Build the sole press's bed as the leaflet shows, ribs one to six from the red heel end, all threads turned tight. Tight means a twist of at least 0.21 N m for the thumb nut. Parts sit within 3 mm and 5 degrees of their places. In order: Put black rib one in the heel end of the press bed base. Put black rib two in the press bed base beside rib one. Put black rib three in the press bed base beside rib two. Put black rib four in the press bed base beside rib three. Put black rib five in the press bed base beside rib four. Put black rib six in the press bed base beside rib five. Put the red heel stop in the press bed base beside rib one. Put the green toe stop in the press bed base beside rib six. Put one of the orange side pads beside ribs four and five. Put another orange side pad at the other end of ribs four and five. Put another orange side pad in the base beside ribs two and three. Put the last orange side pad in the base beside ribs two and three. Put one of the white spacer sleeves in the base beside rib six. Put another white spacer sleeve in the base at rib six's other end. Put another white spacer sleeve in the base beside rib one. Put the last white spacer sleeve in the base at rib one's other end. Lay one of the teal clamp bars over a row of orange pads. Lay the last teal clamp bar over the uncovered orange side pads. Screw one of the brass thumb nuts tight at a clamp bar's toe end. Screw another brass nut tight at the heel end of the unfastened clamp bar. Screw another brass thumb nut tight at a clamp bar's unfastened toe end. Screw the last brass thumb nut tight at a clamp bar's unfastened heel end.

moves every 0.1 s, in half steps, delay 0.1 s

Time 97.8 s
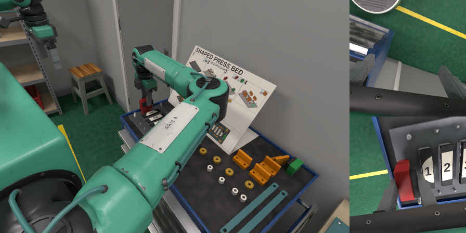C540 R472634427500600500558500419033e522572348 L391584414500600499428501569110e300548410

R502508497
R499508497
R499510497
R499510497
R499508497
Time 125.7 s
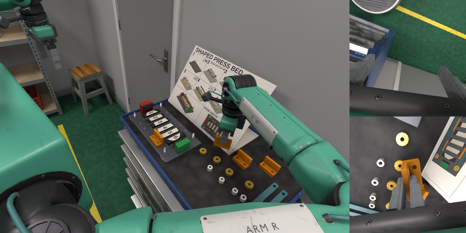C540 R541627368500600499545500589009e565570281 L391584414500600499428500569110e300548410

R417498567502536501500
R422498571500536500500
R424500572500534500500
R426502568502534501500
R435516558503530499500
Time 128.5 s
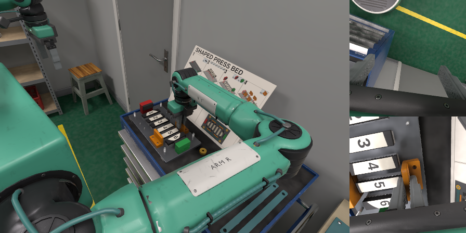C540 R510639396499600501581500558009e554575314 L391584414500600499428501569110e300548410

R501502498500500500510
R501500498
hold
hold
hold
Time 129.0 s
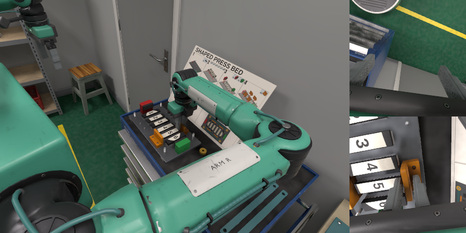C540 R510640397499600501581500558019e554576314 L391584414500600499428501569110e300548410

hold
R501482496
R506462492
R527446474e513468473
R550440454
R567456434
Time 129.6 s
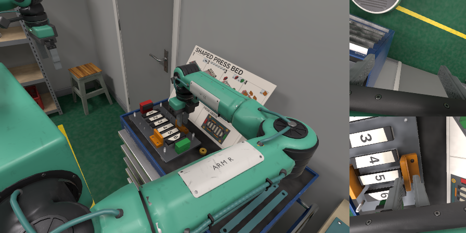C540 R513633395499600501581500558019e555572311 L391584415500600499428501569110e300548410

R580476423
R586490420
R587498423497500501500
R589500427e519500414
R592498434e512496424
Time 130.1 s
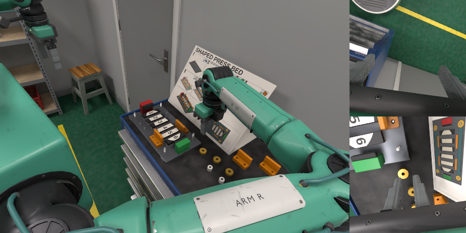C540 R537627373499600501581501559019e565569281 L391584414500600499428501569110e300548410

R600498446498502499500
R603502460
R598516476
R583530488498500499503
R549534494
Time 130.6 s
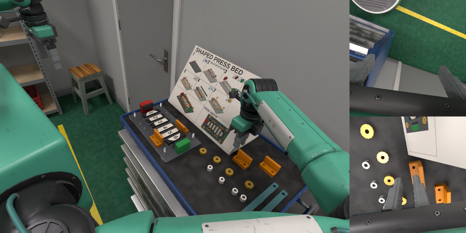C540 R564629362499600500582501558019e566572269 L392584414500600499428500569110e300548410

R518530498
R502516497
hold
R498498499
hold
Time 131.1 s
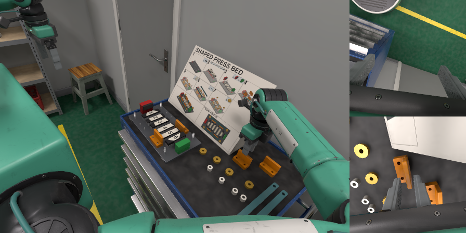C540 R569634362499600499582501558022e567574269 L391584414500600499428500569110e300548410

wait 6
R498498499
hold
hold
hold
R497510498
R497520498
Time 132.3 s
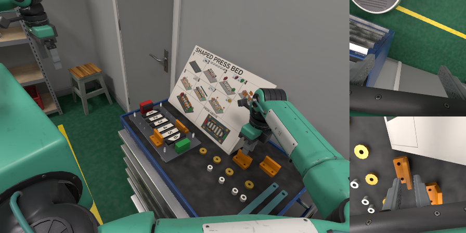C540 R569635362499600499582501558022e567574270 L391584414500600499428500569110e300548410

R498530496
R499534497
R499526497
R499514497
hold
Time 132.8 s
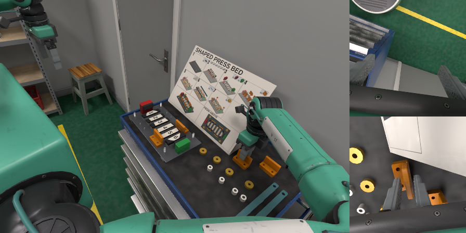C540 R568642362499600499582501558022e567577270 L392584414500600499428500569110e300548410

hold
R498498499501500498479
hold
R499498497
hold
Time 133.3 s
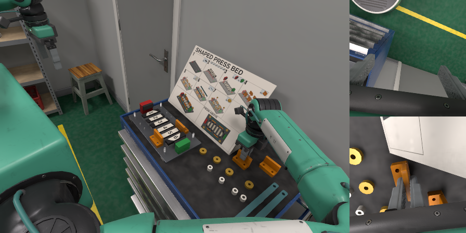C540 R568643362500600500582500558009e567577270 L391584414500600499428500569110e300548410

hold
hold
R498482499
R497462498
R491434499e499468504
R479414503
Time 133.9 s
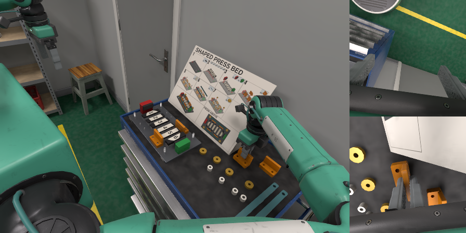C540 R568639362500600500582500558009e567576269 L392584414500600499428500569110e300548410

R448426509
R419454514
R403474520
R395492521
R391498524e493490550
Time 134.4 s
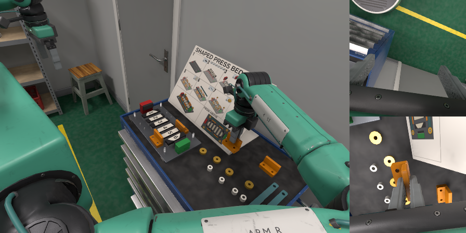C540 R552623365500600500582500558009e566568273 L391584414500600499428500569110e300548411

R391498524
R393498527
R394500533
R396500537
R400498542
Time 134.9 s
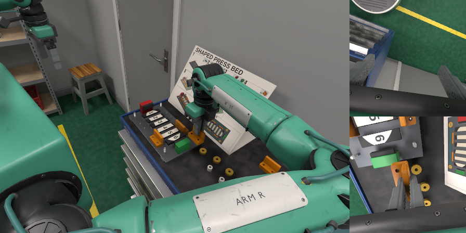C540 R522624373500600499582500558009e563567290 L391584414500600499428500569110e300548410

R403496549e466492588
R404498554e459492591
R408498556e451494592
R408498559
R410498560
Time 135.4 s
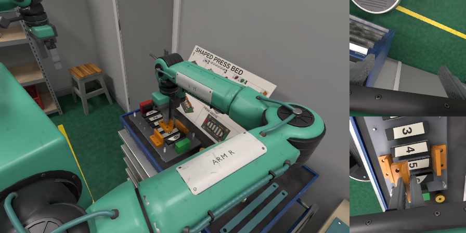C540 R495624388500600499582501558009e552565315 L391584414500600499428500569110e300548410

R412504557
R431528543
R452552528
R478550512
R494534501
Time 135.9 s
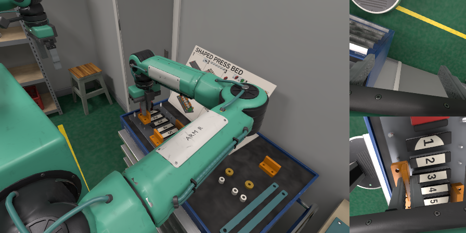C540 R473632402500600499582501558009e537570335 L391584414500600499428501569110e301548410

R501516498502500501500
R501504496
hold
hold
hold
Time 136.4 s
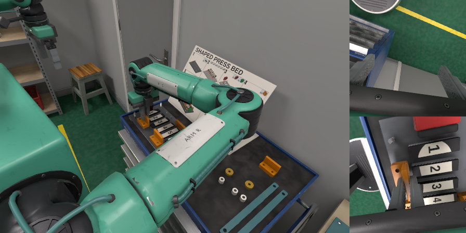C540 R473635403499600500582501558009e537571335 L391584414500600499428501569110e300548410

hold
hold
R502498497
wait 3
R501500496
R501504496
R499508497
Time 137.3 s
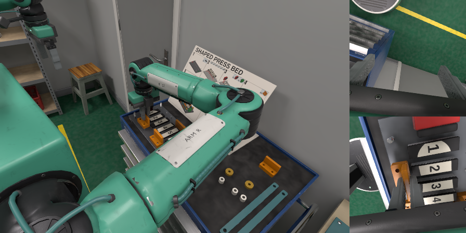C540 R474635402500600500582501558009e538571335 L391584414500600499428501569110e301548410

R499510497501498498500
R499510497
R499508497500500500500
R499508497
R499508497
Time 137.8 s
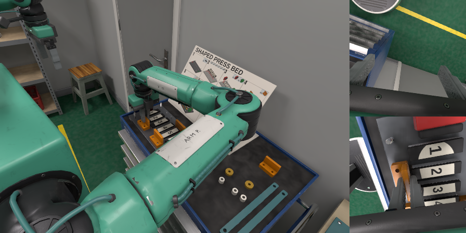C540 R473638402500600500581500558009e537573336 L391584414500600499428501569110e301548410

R499506497
hold
R501500496500500500510
hold
hold
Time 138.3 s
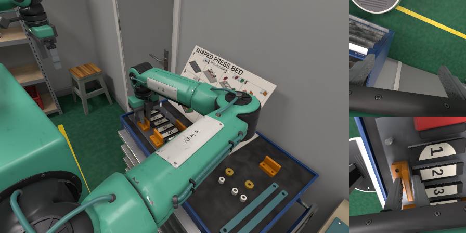C540 R473640402500600499581500558019e537574336 L391584414500600499428501569110e301548410

hold
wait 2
R499482497
R505466496500504500500
R525456483500518500500
R549454470500538500500
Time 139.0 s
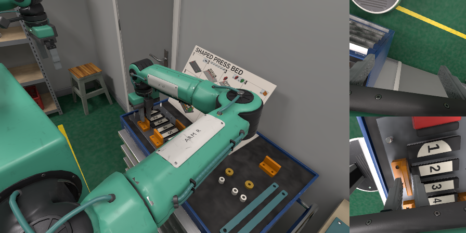C540 R476634401500600499585500553019e539570333 L391584414500600499428501569110e301548410

R572468457500558500500
R591486450501570498500
R597496447501576498500
R596498446500578500500
R596498446500578500500e543494421
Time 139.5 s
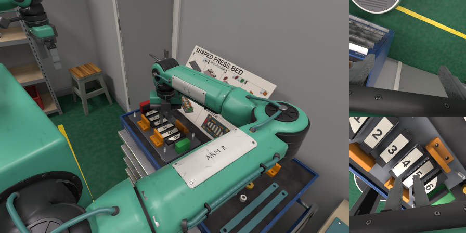C540 R500630388500600500599500490019e554567313 L391584414500600499428501569110e300548410

R596498446498576499500e539488416
R596498446498576499500
R596498446500576500500
R596498446500578500500
R596500446498578499500
